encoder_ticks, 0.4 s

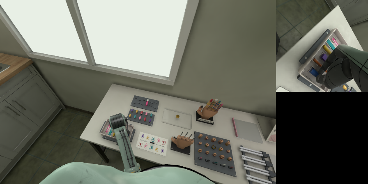R joints -63 0 115 -4 -97 -58, 307 343 33, 47 -32 -82, -28 83 -49, 0, tips 20 46 149, 22 68 150, 8 52 90, -13 48 79. Torso joints 669. Base. Head 41 49. Camera 89 52 847, 50 44 -75, 66 -75 0
1337,2052,3352,1997,948,1385,0,20,46,149,22,68,150,8,52,90,-13,48,79,669,0,0,2048,2517,2601

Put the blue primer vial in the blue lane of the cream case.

1333,2046,3358,1996,947,1388,0,20,50,148,22,65,149,8,52,87,-13,49,77,669,0,0,2048,2515,2601
